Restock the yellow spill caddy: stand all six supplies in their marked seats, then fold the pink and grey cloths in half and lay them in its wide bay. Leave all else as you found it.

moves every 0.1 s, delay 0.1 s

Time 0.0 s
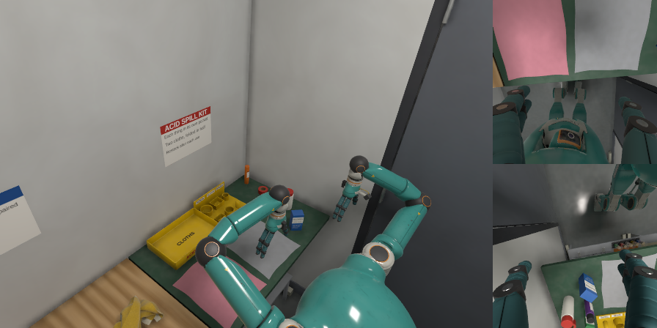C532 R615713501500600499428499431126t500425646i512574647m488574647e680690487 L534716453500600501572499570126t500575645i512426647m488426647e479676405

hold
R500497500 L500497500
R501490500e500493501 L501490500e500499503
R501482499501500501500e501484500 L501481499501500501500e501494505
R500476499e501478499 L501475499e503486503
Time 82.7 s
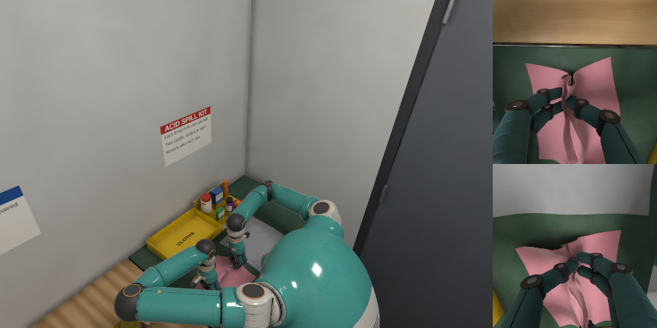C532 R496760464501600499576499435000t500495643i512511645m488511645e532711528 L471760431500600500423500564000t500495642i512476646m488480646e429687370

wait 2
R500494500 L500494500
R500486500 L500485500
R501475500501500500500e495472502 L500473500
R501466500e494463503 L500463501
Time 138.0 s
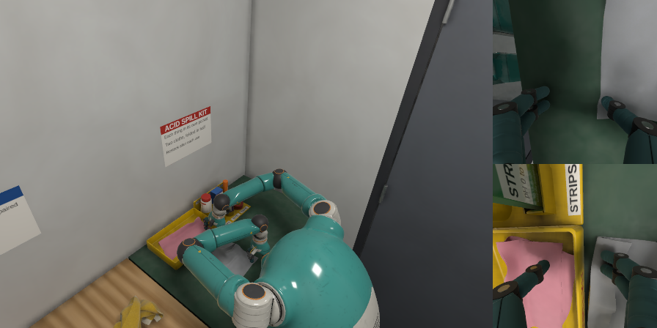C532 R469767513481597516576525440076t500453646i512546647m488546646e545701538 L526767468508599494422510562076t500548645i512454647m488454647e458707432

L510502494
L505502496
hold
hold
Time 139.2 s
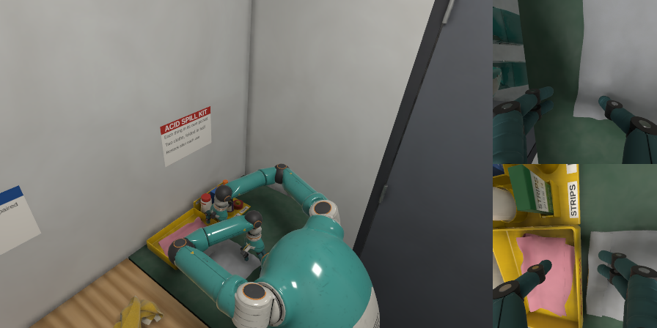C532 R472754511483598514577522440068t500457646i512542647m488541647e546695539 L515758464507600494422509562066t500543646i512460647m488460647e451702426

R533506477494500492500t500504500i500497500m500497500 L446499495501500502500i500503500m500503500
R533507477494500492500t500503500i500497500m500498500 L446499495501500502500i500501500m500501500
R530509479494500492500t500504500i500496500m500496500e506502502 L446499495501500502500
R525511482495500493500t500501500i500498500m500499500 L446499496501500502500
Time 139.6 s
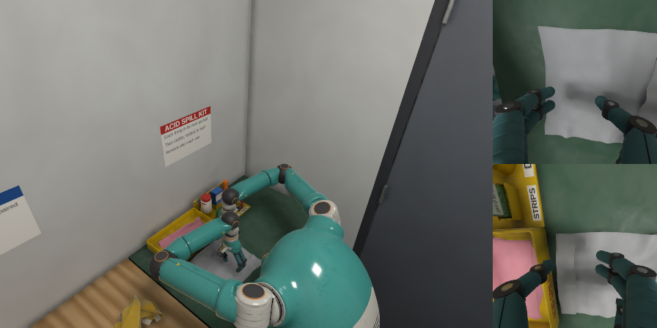C532 R486756501494600505578508438061t500460646i512539647m488538647e550696540 L491758462505600496422506562060t500539646i512462647m488462647e439700411

R518510487496500495500 L450500496501500502500
R512508492497500497500 L455502496501500502500
R505503497 L467502498
R501501499 L480503499
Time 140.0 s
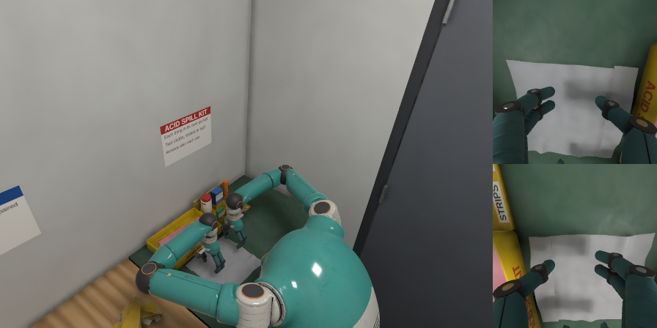C532 R493760495500600499578500438059t500461646i512538647m488537647e552698541 L470758461503600498422503562060t500539646i512462647m488462647e433698397

L491502499500500501500
hold
L500500500
hold
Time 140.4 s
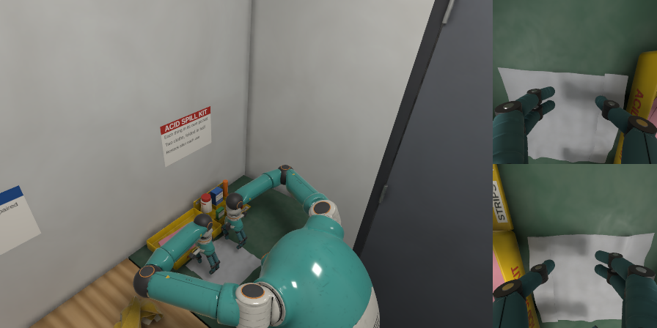C532 R493760495500600499578500438059t500461646i512538647m488538647e552698541 L466758461502600498422503562060t500539646i512462647m488462647e433698394

R500501500 L500501501
R501505498500500499500 L502505501501500501500
R503510496 L503509502
R503515496 L503514502501500501500
R503518496 L501517502502500501500
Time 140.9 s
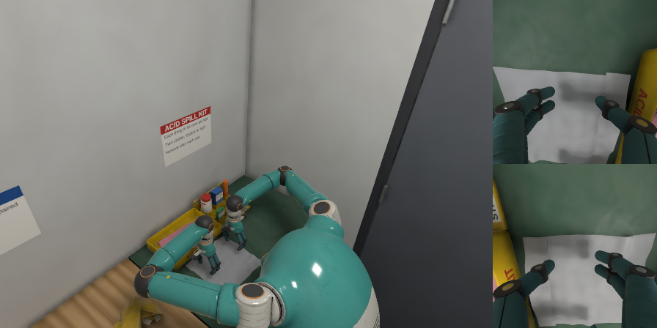C532 R494763494501600500578499438059t500461646i512538647m488538647e551699541 L467761461501600499422501562060t500539646i512462647m488462647e433699395

R502516498500500499500 L501516500
R500512499 L500512500
R499507500 L500507500
R500504500 L500504500
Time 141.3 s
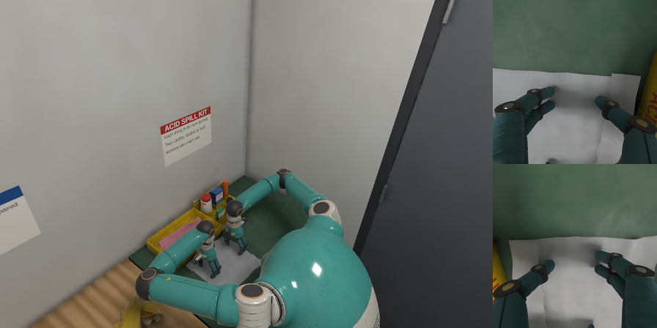C532 R495769493502600500578498438059t500461646i512538647m488538647e551703540 L467767462500600500422500562060t500539646i512462647m488462647e433703395

R501502500 L500503500
R501502500 L500503500
R500503500 L500503500
hold
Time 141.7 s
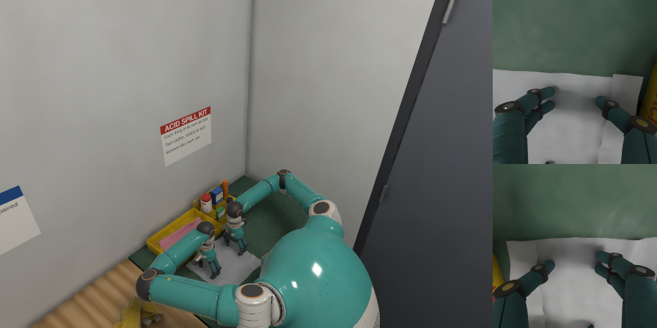C532 R495770493501600500578499438059t500461646i512538647m488538647e551704540 L467768462500600500422500562060t500539646i512462647m488462647e433703395

Li500499500
hold
Rm500501500 Lt500499500
hold
R500502500
hold
Rt500504500i500496500m500496500 Lt500496500i500504500m500504500
Rt500505500i500495500m500495500 L501502500t500495500i500505500m500505500
hold
Rt500505500i500495500m500495500 L500502500t500495500i500505500m500505500
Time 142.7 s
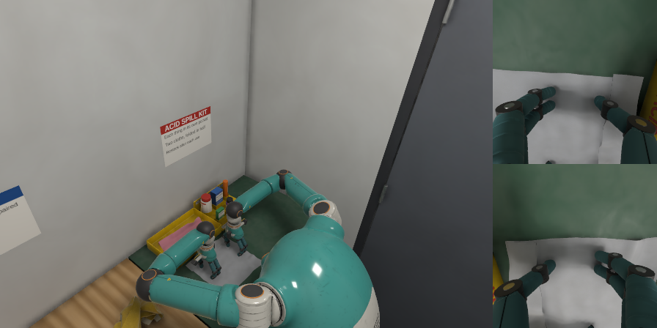C532 R495770493502600500578498438056t500463646i512537647m488536647e551704540 L468768462500600500422500562056t500537646i512464647m488463647e433703395

Rt500505500i500495500m500495500 Lt500495500i500505500m500505500
Rt500505500i500495500m500495500 Lt500495500i500505500
Rt500506500i500495500m500495500 Lt500494500i500505500m500505500
Ri500495500m500495500 Lt500494500i500505500m500505500
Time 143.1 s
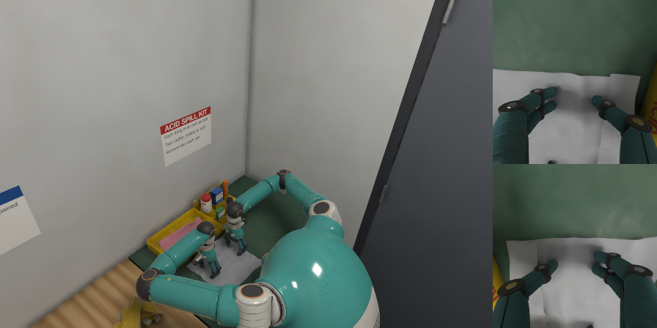C532 R495770493501600500578499438050t500466646i512535647m488533647e551704540 L468768462500600500422500562051t500534646i512467647m488465647e433703395

Rt500506500i500495500m500495500 Lt500494500i500505500m500505500
Rt500506500i500495500m500495500 Lt500494500i500505500m500505500
Rt500506500i500494500m500494500 Lt500494499i500505500m500505500
Rt500507500m500494500 Lt500493499i500506500m500505500
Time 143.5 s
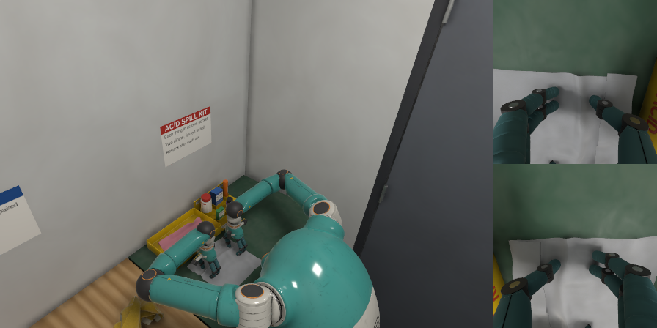C532 R495770493501600500578499438043t500470646i512533647m488528647e551704540 L467768462500600500422500562044t500530646i512469647m488469647e433703395

Rt500507499i500494499m500494499 Lm500505500
R500502500t500507499m500494499 L499501500t500495500i500506500m500506500
Rt500507499i500494500m500494500 Lt500495500i500506500
Ri500495500 L498502501t500495500i500506500m500506500
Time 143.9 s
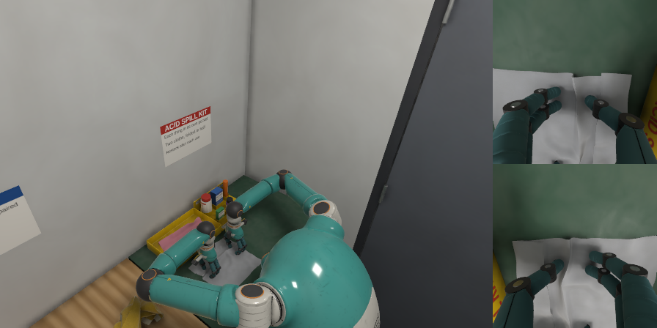C532 R495770493501600500578499438032t500476646i512528646m488522646e551704540 L468768461500600500422500562033t500523646i512471647m488474647e433703395

R501502500t500506499i500495500m500496500 Lt500495500i500502499m500506500
Rt500505500i500495500m500495500 Lt500495500m500506500
Rt500505500i500495500m500495500 Lt500495500m500506500
R499503501t500505500i500495500m500495500 Lt500495500i500501500m500506500
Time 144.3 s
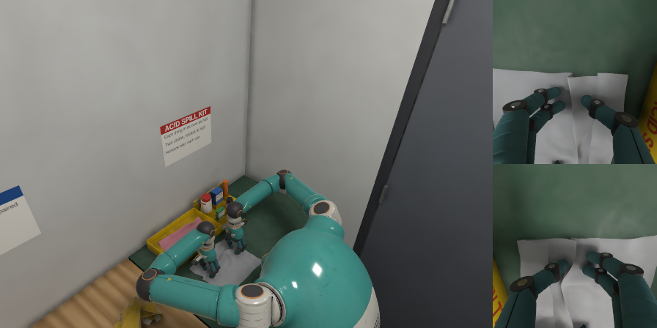C532 R495770493502600499578498438022t500482645i512524647m488518647e551704540 L468768462500600500422500562025t500517646i512472647m488478647e433703395

Rt500505500i500494500m500494500 Lt500495500m500502499
Rt500505500i500494500m500499500 Lt500495500
R498502502t500505500i500494499 Lt500495500
Rt500505500i500498499 Lt500495500
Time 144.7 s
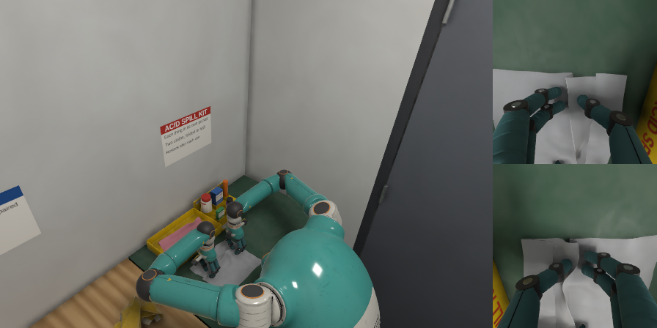C532 R495770493502600499578498438014t500488646i512522647m488517647e551704540 L468768461500600500422500562019t500511646i512472647m488478647e433703395

Rt500505500 Lt500495500m500501500
Rt500505500 L499502500t500494500
Rt500505500 Lt500494500
Rt500506500 Lt500497498i500503499m500502499
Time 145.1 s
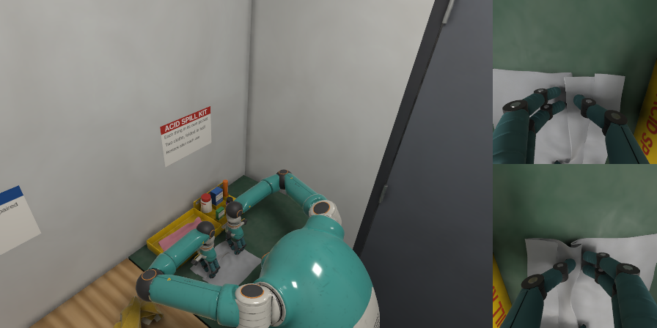C532 R495770493502600499578498438009t500493646i512520647m488519647e551704540 L467768462500600500422500562014t500506646i512471647m488478647e433703395

Rt500503499i500498500m500496499 Lt500493496i500507498m500507498
Rt500507496i500493498m500491497 Lt500489494i500511498m500511497
Rt500511493i500489497m500487496 Lt500489494i500512497m500510497
Rt500511494i500490497m500488496 L500502500i500508498
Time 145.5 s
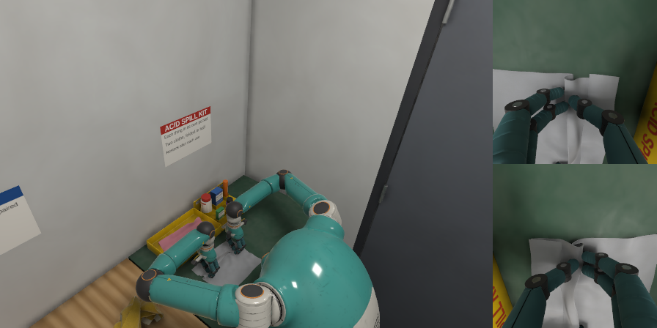C532 R495770493502600499578498438000t500499644i512516646m488515646e551704540 L467768462500600500422500562000t500498642i512478645m488484645e433704395

Rt500507496 L500502500t500495498i500505499m500506499
R501501500
R500502500t500504498m500495498
R500503500 L500503500t500496499i500504500m500505499
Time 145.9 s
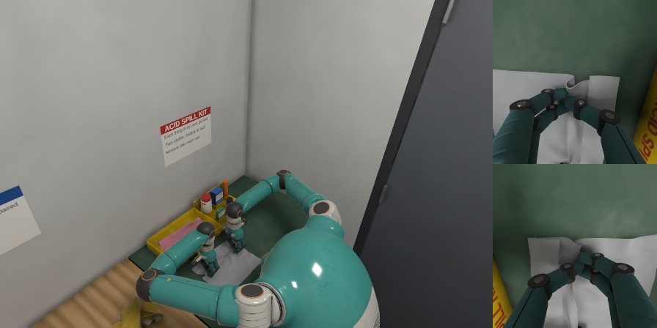C532 R495771493501600500578499438000t500505641i512512645m488510644e551704540 L467768462500600500422500562000t500494640i512482645m488487645e433704395

Li500504499
Ri500496499 L500502500m500506498
Lt500496498i500505499
Lm500507498
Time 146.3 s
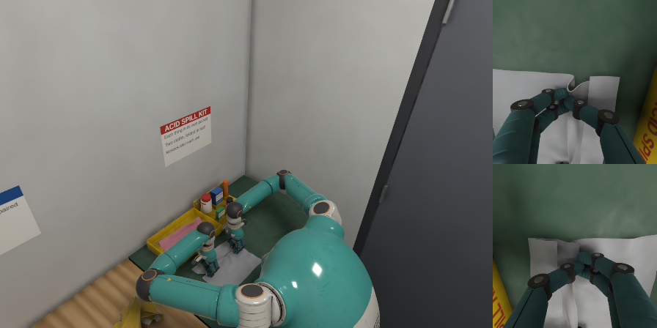C532 R495771493502600500578499438000t500504641i512511644m488510644e551704540 L468768462500600500422500562000t500493641i512483645m488487645e433704395

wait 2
Rm500495499 L499502501
hold
Rt500505498
Ri500496499
hold
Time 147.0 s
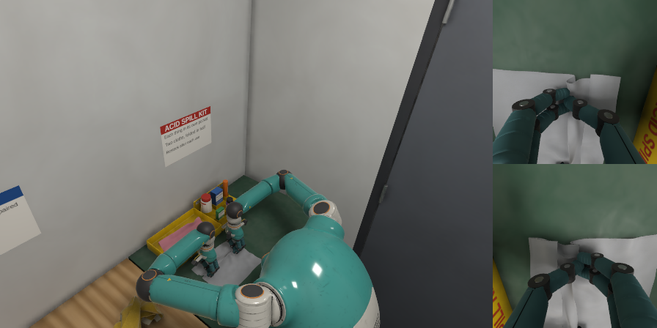C532 R495771493502600500578499438000t500504642i512511644m488509645e551704540 L468768461500600500422500562000t500493641i512485645m488488645e433704395

Rm500495498
hold
Rt500495501i500501500m500501500 Lt500507502i500499500m500501500
Rt500482503i500512502m500513502 Lt500521504i500491501m500489501
Rt500471504i500518502m500517502 Lt500531504i500485502m500483502
Rt500467503i500520502m500519502 Lt500534503i500484502m500481502
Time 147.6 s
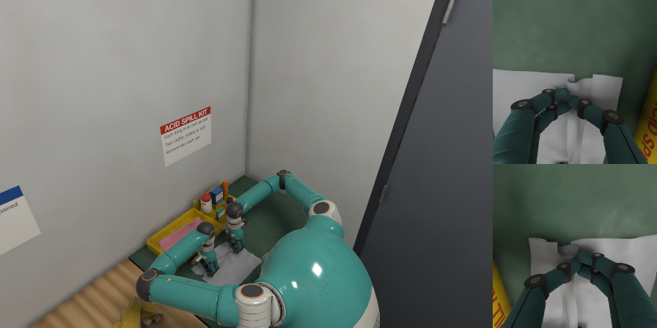C532 R495771493501600500578499438000t500497643i512514645m488512645e551704540 L467768462500600500422500562003t500504643i512482645m488485645e433704395

Rt500469502i500519502m500522502 Lt500531501i500485502m500482502
Rt500474500i500516501m500519501 L500503499t500525500i500487501m500484501
Rt500480500i500513501m500516501 Lt500518499i500489501m500487501
Rt500483500i500511501m500513501 Lm500488501
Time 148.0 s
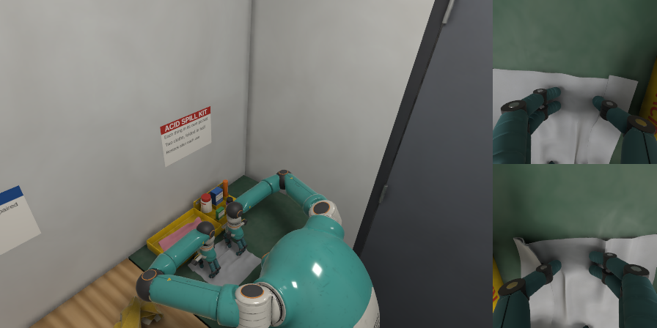C532 R495770493501600500578499438046t500467644i512530646m488530646e551704540 L467768462500600501422499562051t500538645i512471646m488471646e433704395

R501503500500500500500t500494500i500506501m500506501 Lt500497501i500500501m500500501
R501502499t500506500i500497500m500497500 L502502498t500486500i500506500m500507500
Rt500513499i500492499m500492499 Lt500481499i500510499m500511499
R501502500t500515499i500490499m500490499 Lt500484498
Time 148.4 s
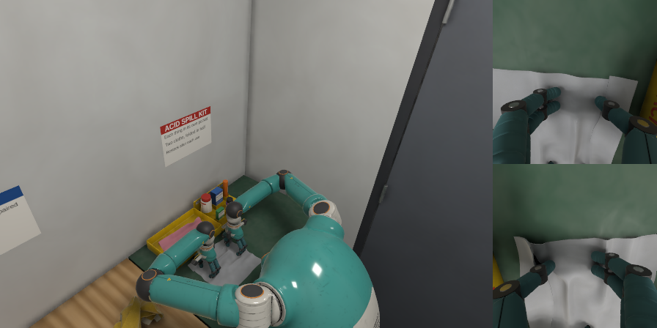C532 R495771493501600499578499438050t500464644i512531646m488531646e551704540 L467768462500600500422500562047t500536645i512472646m488472646e433704395

Rt500512499i500490499m500491499 Li500508499m500509499
R499501501t500507499i500492499m500492499 Lt500496500
Rt500503500i500495500m500494500 Lt500508502i500491501m500494501
Rt500500501m500497501 Li500489502m500491502
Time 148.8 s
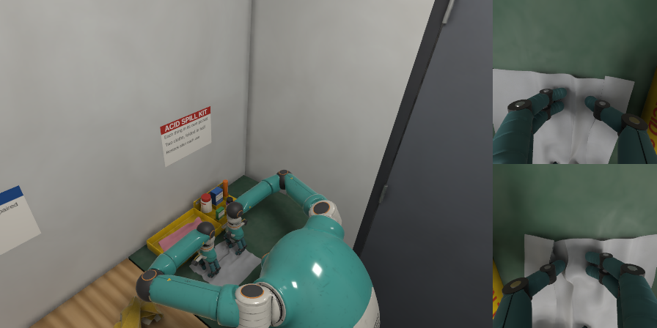C532 R495771493501600499578499438028t500477643i512522645m488522645e551704540 L468768461500600500422500562028t500523643i512480645m488476645e433704395

Rt500498501i500499501 Lt500508502m500490502
Rt500498501m500500501 Lt500507501i500493501m500490501
Rt500498501i500500501 Lt500505501i500494501m500490501
Rt500498501 Lt500505501i500494501m500491501
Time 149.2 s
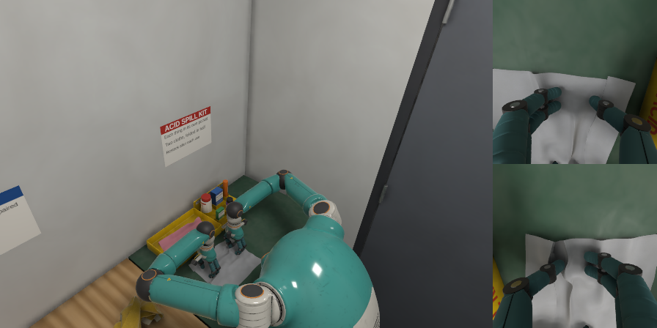C532 R495770493501600499578499438028t500476644i512521646m488522646e551704540 L467768462500600501422500562043t500531645i512472646m488471646e433703395

Lt500504501i500494501
L500502499
Li500495501
Ri500501501 Li500495501
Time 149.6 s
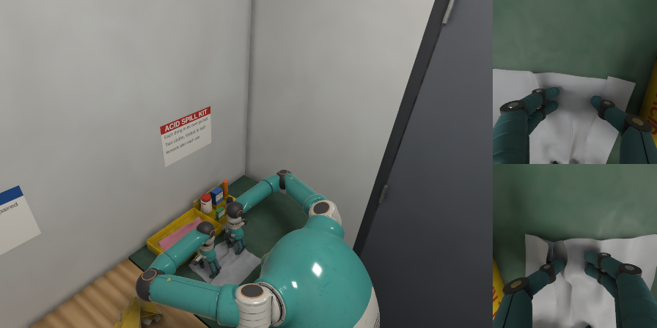C532 R495770493501600499578499438029t500475645i512521646m488522646e551704540 L467768462500600501422500562047t500532645i512469646m488467646e433703395

Rt500499501 Lt500503501m500496501
Lm500497501
Li500496501
Ri500500501 Lm500498501
L500500500t500501501m500498501
L500498500t500501500i500497501m500499501
L501495499
L504494497t500499499i500502499m500502499
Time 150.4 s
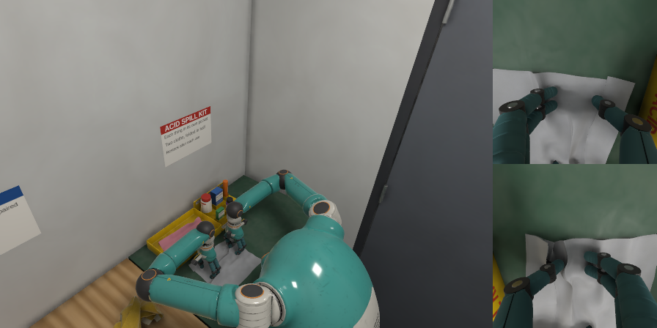C532 R495770493501600500578499438029t500475645i512521647m488522646e551704540 L467768462500600500422500562051t500534646i512466647m488466648e433703395

L507496494t500498499i500503499m500503499
L506499495i500503499
L503500498t500499500
Lm500501500
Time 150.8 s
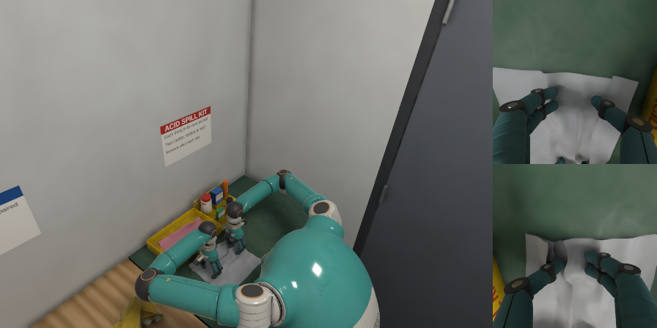C532 R495770493501600500578499438030t500475645i512521647m488522646e551704540 L470766460500600500422500562048t500533645i512468647m488468647e433702394

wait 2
L500501500
L500502500
L500503500
L499503500
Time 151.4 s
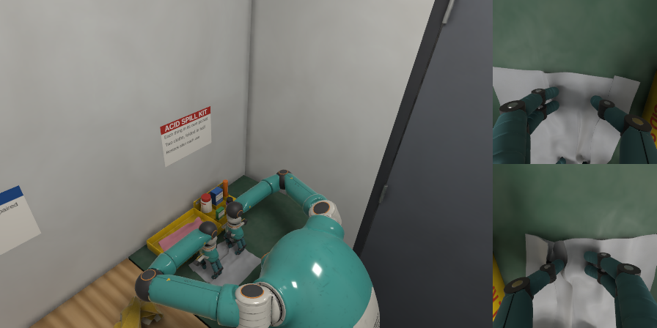C532 R495770493501600500578499438030t500475645i512521647m488522646e551704540 L470766460500600500422500562047t500532646i512468646m488469647e433703394

L499503500
L500503500
L500503500
L500503500
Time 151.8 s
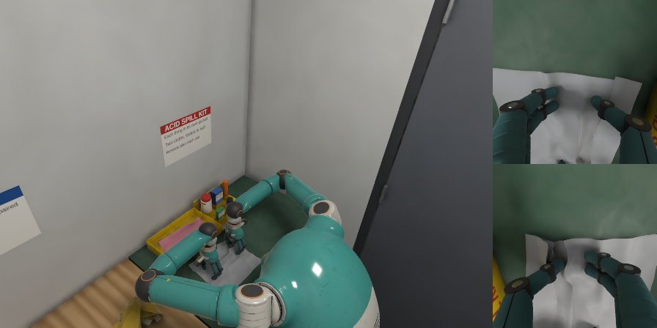C532 R495770493501600500578499438030t500475645i512521647m488522646e551704540 L470767460500600500422500562047t500532646i512468646m488469647e433703394

hold
L500502500
hold
L500502501
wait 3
R500502500500500501500 L500502500501500501500i500501500
